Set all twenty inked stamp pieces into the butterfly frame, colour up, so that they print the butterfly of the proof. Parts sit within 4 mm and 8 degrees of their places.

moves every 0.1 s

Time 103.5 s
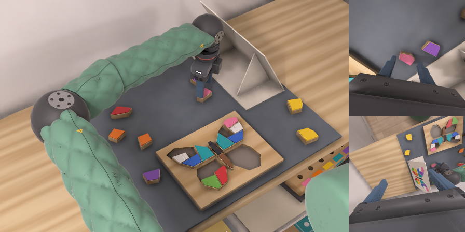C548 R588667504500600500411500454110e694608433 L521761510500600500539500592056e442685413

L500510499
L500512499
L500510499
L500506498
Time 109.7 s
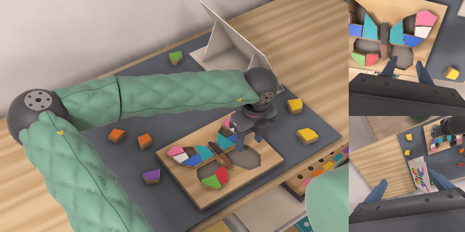C548 R588667504500600500411500454110e693609433 L548757454500600500586500551051e438678409

L572498526500512500500
L567499535500513499500
L557499548501513499500
L545498559501512499500
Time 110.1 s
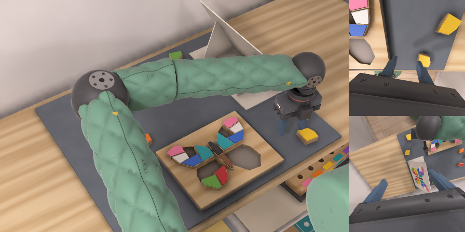C548 R588667504500600500411500454110e693608433 L580757469500600499595501532051e465681424

L529500564501511499500
L514504562501510500500
L503507548501508500500
L498508529
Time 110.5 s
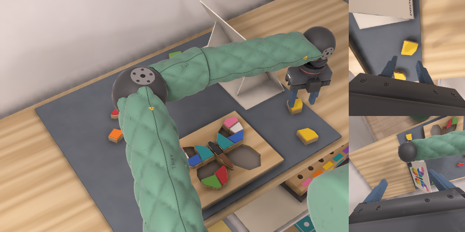C548 R588667504500600500411500454110e693608433 L590759494500600499598501518051e482685430

L496507514502502499500
L497505505
L498502500501500500500
hold
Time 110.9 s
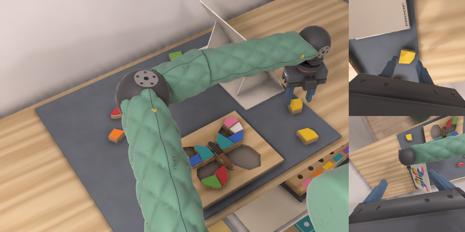C548 R588667504500600500411500454110e693608433 L589761497500600500599500516051e483687430

hold
hold
hold
hold
L499497498
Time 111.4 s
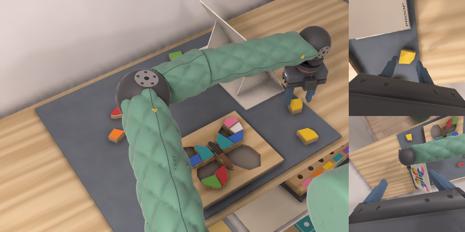C548 R588667504500600500411500454110e693608433 L589761497500600500599500517051e483687430

hold
L499498499
hold
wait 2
L500504498
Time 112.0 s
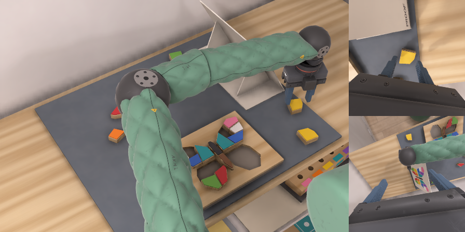C548 R588667504500600500411500454110e693608433 L589761497500600500599500517051e483687430

L500510498
L500512498500501500500
L500510499
L500506499
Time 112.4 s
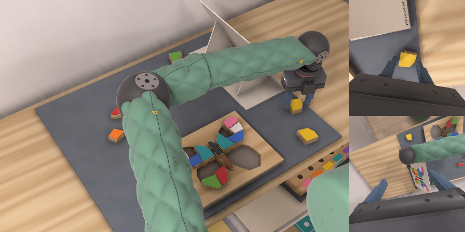C548 R588667504500600500411500454110e693608433 L589766497500600500599500516051e483690431

L500503498500500500487
hold
L499499499
hold
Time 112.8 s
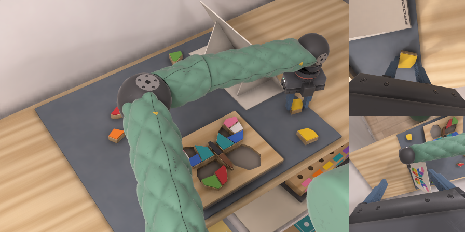C548 R588667504500600500411500454110e693608433 L589767497500600500599500516041e483691431

L499497499
L500491498500500500496
L500482498
L497474496500503500500
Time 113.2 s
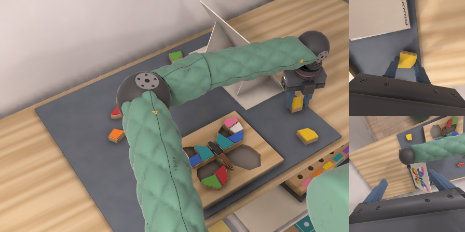C548 R588667504500600500411500454110e693608433 L589764497500600500599500516040e483689431

L493470493500508500500
L484473486500518500500
L475483478500529500500
L465491471500539500500
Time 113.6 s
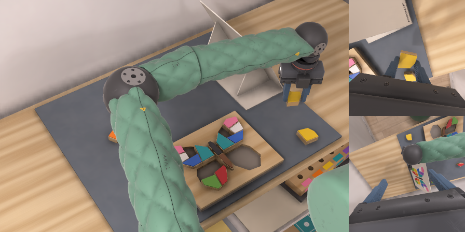C548 R588667504500600500411500454110e693608433 L583754492500600500600500490040e474683428

L461496467500544500500
L458498464500547500500
L459499464499548500500
L460499465499548500500e459503479
